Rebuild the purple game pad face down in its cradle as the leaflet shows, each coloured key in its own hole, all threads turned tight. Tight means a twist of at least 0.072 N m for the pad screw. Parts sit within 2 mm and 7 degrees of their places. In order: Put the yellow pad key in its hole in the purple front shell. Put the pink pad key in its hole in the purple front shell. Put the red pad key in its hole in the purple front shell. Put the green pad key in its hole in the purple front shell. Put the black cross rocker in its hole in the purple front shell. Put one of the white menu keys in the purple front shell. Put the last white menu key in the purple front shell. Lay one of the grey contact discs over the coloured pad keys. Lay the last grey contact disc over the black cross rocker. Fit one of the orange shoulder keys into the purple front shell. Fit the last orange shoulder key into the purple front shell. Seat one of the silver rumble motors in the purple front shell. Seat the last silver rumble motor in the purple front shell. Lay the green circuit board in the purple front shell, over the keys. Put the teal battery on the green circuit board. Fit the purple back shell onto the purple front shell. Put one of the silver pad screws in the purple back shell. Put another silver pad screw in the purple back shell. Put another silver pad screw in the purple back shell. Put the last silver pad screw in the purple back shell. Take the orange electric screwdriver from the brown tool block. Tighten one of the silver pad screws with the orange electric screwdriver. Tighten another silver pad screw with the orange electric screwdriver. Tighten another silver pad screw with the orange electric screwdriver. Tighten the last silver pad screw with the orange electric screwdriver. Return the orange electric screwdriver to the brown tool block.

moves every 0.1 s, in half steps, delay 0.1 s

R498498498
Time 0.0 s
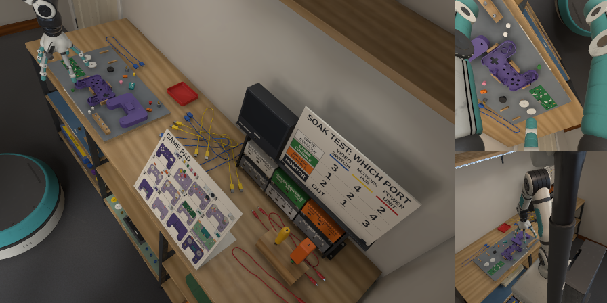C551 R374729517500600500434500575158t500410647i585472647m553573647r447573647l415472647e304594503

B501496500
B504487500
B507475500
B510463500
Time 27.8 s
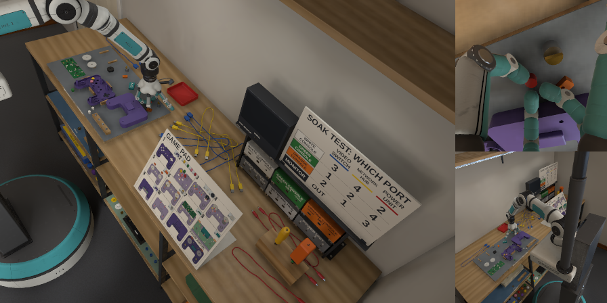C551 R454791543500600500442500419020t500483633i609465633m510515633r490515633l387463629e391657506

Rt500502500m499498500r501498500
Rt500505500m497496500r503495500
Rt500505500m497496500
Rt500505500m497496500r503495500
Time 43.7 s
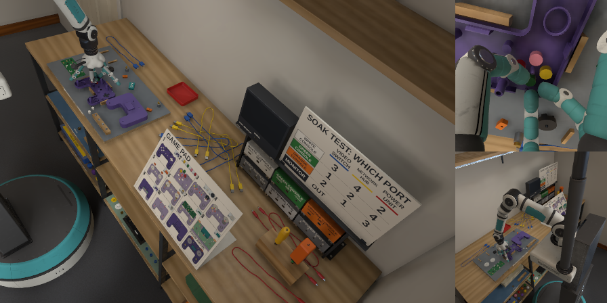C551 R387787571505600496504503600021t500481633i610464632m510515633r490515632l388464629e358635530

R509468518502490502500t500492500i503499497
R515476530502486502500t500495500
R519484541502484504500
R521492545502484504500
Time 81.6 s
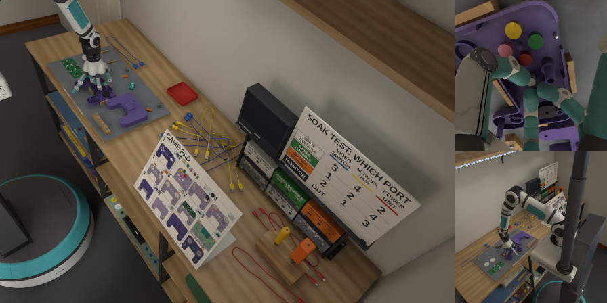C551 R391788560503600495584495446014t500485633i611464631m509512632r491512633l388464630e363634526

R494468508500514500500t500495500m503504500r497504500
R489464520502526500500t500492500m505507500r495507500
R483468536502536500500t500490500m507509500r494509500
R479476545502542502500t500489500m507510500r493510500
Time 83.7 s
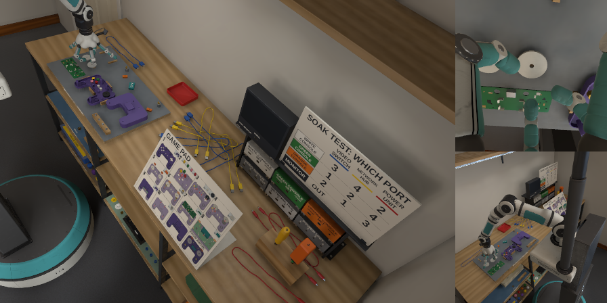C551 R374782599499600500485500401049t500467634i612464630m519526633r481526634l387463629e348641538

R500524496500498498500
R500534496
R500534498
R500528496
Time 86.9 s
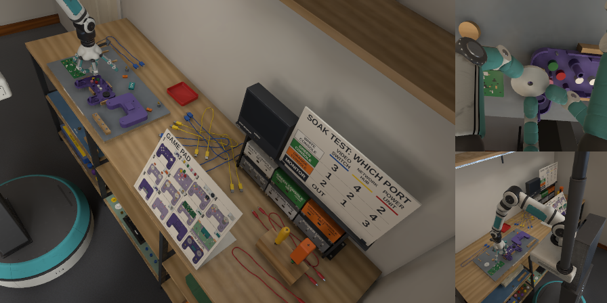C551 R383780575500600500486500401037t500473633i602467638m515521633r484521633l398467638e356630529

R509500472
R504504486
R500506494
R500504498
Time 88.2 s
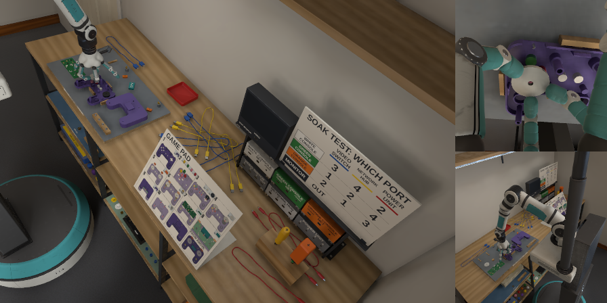C551 R385785568500600500486500401037t500473633i602467638m515521633r484521633l398467638e359633528

R500510500
R500504500
hold
R498500498
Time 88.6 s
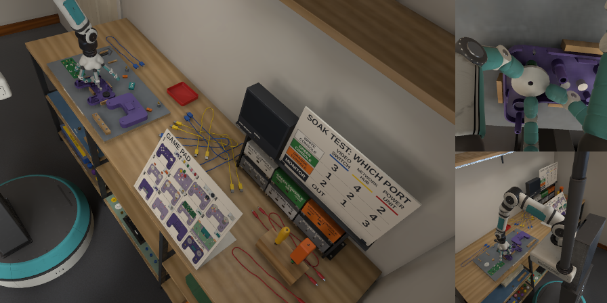C551 R385788569500600500486500401037t500473633i602467638m515521633r484521633l398467638e359634529

R496500498
hold
R498498494
R500498496
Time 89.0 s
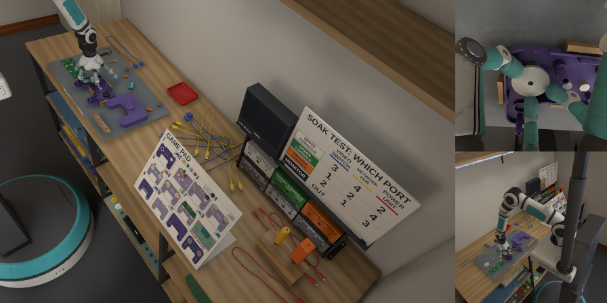C551 R385788569500600500486500401037t500473633i602467638m515521633r484521633l398467638e359634529

R502500498
hold
Rt500502499m499498499r501499500
Rt500501500m500499500
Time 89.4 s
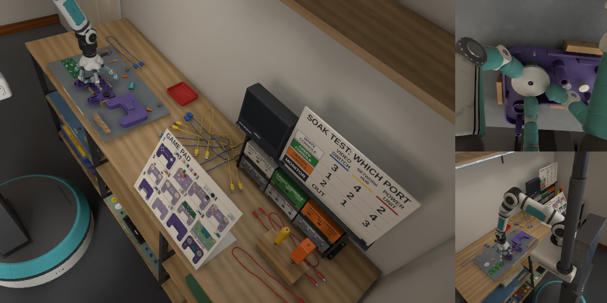C551 R385788569500600500486500401037t500473633i602467638m515521633r484521633l398467638e359635529

Rt500499500m500501500r500501500
Rm501501500r499501500
Rt500498500
Rt500497500i504498497m503504500r498503500l496498497
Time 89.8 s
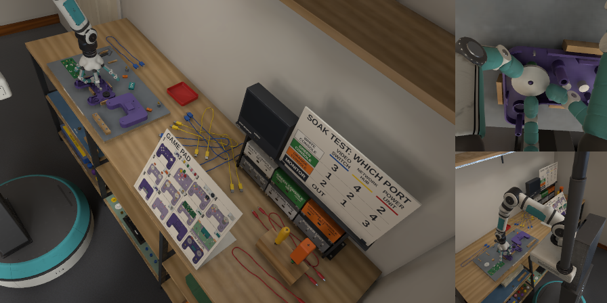C551 R385788569500600500486500401039t500472633i602467638m515522633r484522633l398467638e359635529

Ri507497494l493497494
Ri508497493l492497493
Ri507498494m501501499l493498494
hold
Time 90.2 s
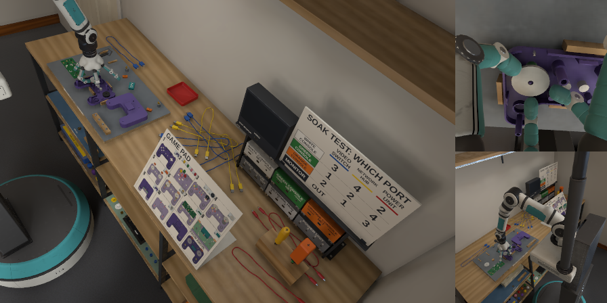C551 R385788569500600500486500401045t500470633i608465633m518525633r482524633l392465633e359635529

hold
Ri502499499l498499499
hold
hold
R498486502t500498501m501502501r499502501
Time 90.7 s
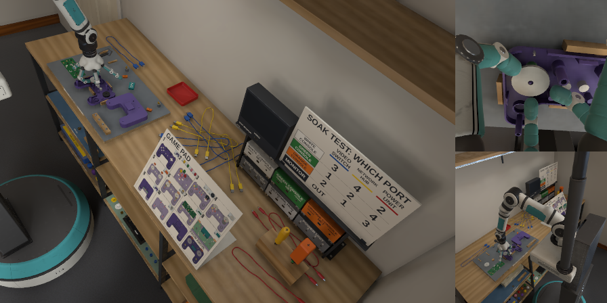C551 R385788569500600500486500401045t500470633i613463629m518525632r482525633l387463629e359635529

R494474510
R485470528m501501501
R477472547500498502500
R468480565
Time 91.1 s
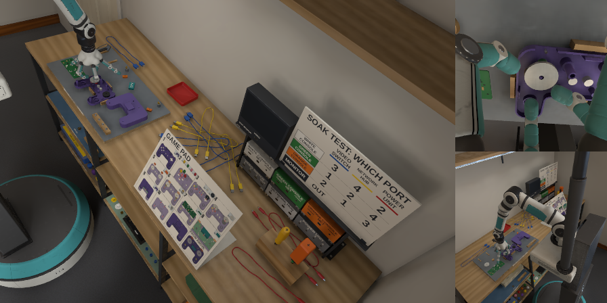C551 R382783575500600500486500401049t500468634i613463629m519526633r481526634l387463629e356632530

R464490577500498500500
R462494581500496500500
R460496581
R462498579502498500500
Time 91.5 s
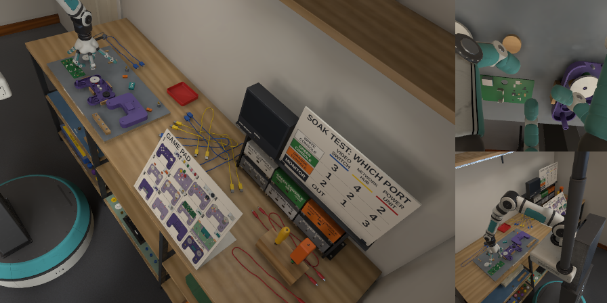C551 R373781593500600499488499401049t500468634i613463629m519526633r481526634l387463629e349638537

R464498573502498500500
R468498563502498500500
R475498551502498500500
R483498536
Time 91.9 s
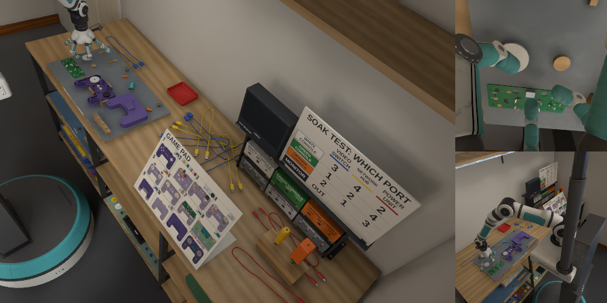C551 R366781608500600500490500401049t500468634i613463629m519526633r481526634l387463629e343645542

R487498522
R494496510
hold
hold
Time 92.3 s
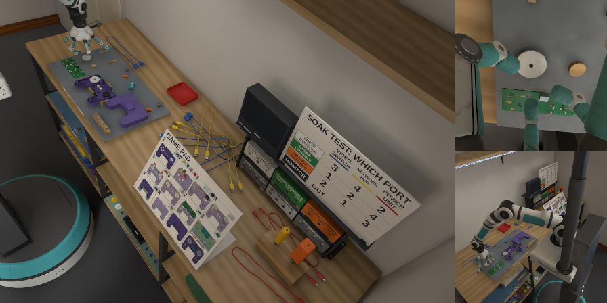C551 R365781612500600500490500401049t500468634i613463629m519526633r481526634l387463629e342646543

R500510498
R500526498
R500536498
R500536498
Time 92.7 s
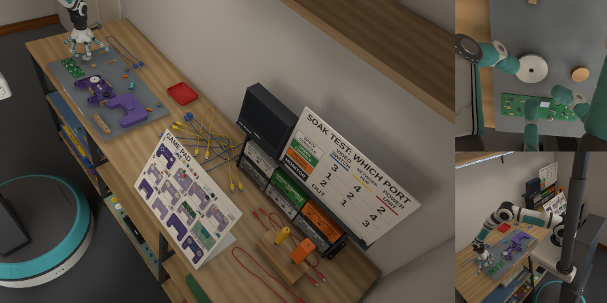C551 R365785612500600500490500401049t500468634i613463629m519526633r481526634l387463629e343649543

R500528496
R500516496
R500506498
hold
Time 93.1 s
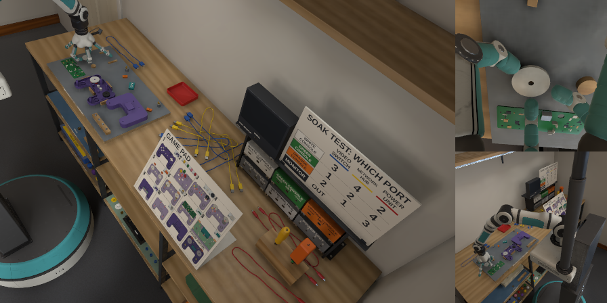C551 R365791612500600500490500401049t500468634i613463629m519526633r481526634l387463629e343654545

hold
Rt500502499m499499499r500499499
Rt500505499m497496499r502496499
hold
Rm497496500
Rm497496500r503496500
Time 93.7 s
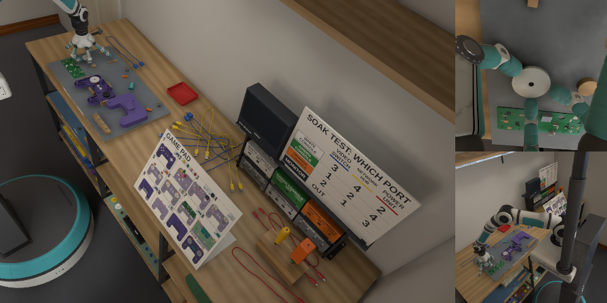C551 R365791612500600500490500401041t500472633i613463629m517523633r483523633l387463629e343654545

Rt500501500m497496500r503496500
Rt500504500m500499500r503496500
Rt500503499i499500501m499499499r501499499
Rt500503498i497501503l503501502
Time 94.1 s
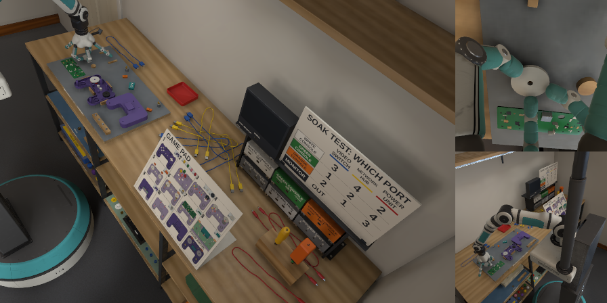C551 R365791612500600500490500401037t500473633i613463629m515521633r485521634l387463629e343654545

Ri496502504r501499498l504501504
Ri496502504l506502505
Ri496501503m499498499l506502505
hold
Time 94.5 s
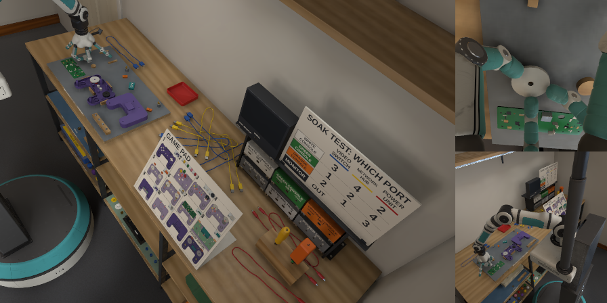C551 R365791612500600500490500401037t500473632i609465633m515521633r485522633l392465633e343654545

R500496496t500502499r501498499l505501503
R500484496i497501503l504501503
R502468496500498500500i495502503
R510450482500488500500
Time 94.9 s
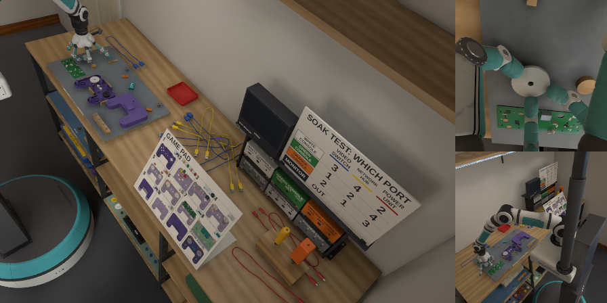C551 R365789612500600500490500400037t500473632i606465635m515521633r484521633l397466637e343651544

R519440463500478500500i498501501
R534450437500470500500i500500501
R548468417500464500500
R553484409500462500500
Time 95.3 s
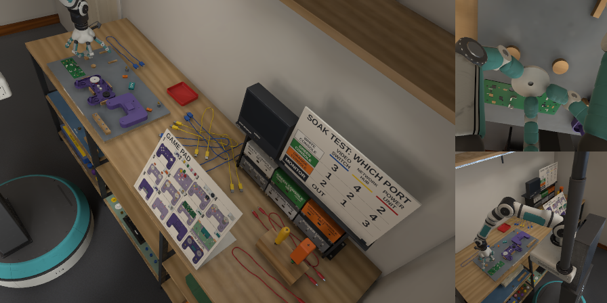C551 R369779604500600500506500400037t500473633i603467637m515521633r484521633l398467638e345641539

R553494407498462500500i502499498
R553498407498462500500
R553498407500462500500
R553498405500460500500
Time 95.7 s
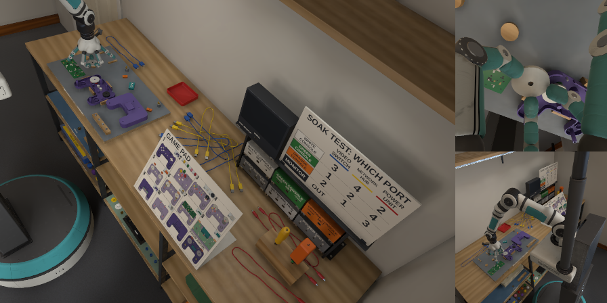C551 R383778581500600500538500408037t500473633i602467638m515521633r484521633l398467638e355630529

R553500405498460500500
R553500407498462500500
R552502411500464500500
R546504419500468500500
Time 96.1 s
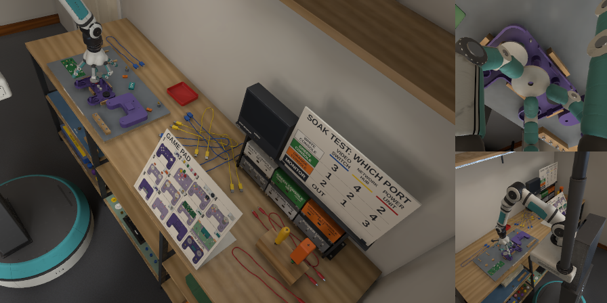C551 R393778563500600500561500421037t500473633i601467639m515521633r484521633l398467638e362627522

R536506433498472500500
R525506453498480498500
R517508468500486498500
R508508484
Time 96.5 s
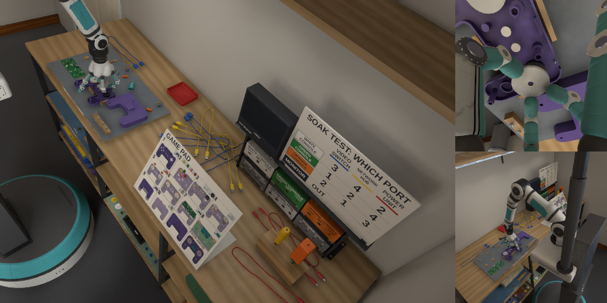C551 R402780548500600500577500436037t500473633i601467639m515521633r484521633l398467638e369626515

R502508494
R500506498
hold
R500500498
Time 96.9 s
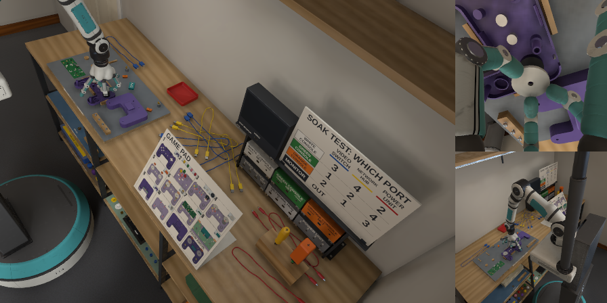C551 R403782547500600500578500438037t500473633i601467639m515521633r484521633l398467638e370628515

hold
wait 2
R500504498
R500512496
R502518496
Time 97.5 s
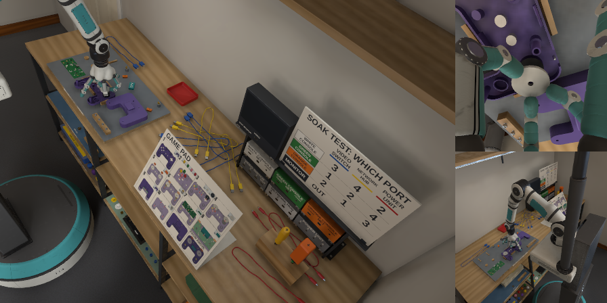C551 R403782547500600500578500438037t500473633i601467639m515521633r484521633l398467638e370628515

R500520496
R500518496
R500510498
R500504500
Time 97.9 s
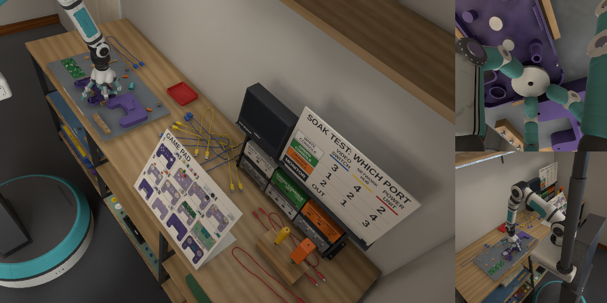C551 R403787547500600500578500438037t500473633i601467639m515521633r484521633l398467638e372632517

hold
R498500500
R496500500
R496500496
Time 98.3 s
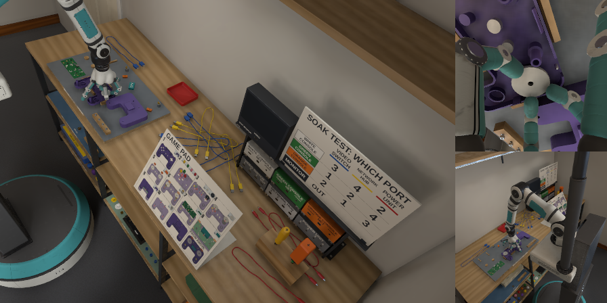C551 R403788547500600500578500438037t500473633i601467639m515521633r484521633l398467638e372632517

hold
R502498496
R502500498
hold
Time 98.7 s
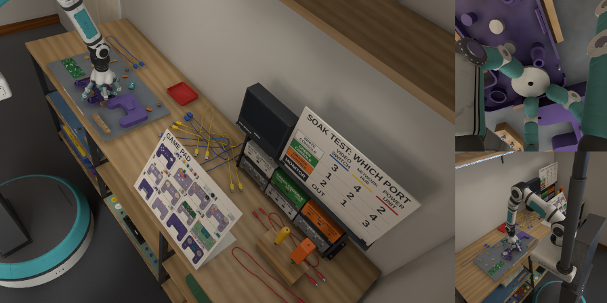C551 R403788547500600500578500438037t500473633i601467639m515521633r484521633l398467638e372633517

Ri504499497m500498499r500498499
R500498498t500501500i502500499m500499500r500499500
Rt500499500i501500500m500501500r500501500
Ri499500500m500501500r500501500
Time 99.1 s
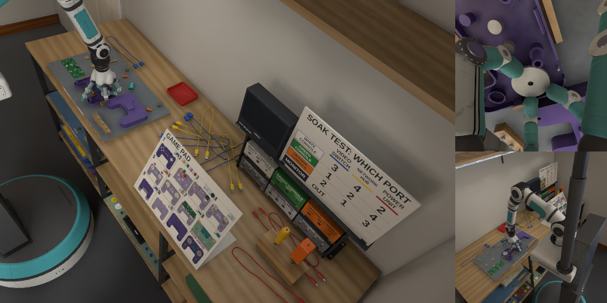C551 R403788547500600500578500438037t500473633i602467638m516521633r484521633l398467638e372633517

Rt500498500m501502500r499502500
Rt500497500i505498496m503503500r498503500l495499496
Ri506498496m502503500l492498494
Ri511497491l491497493
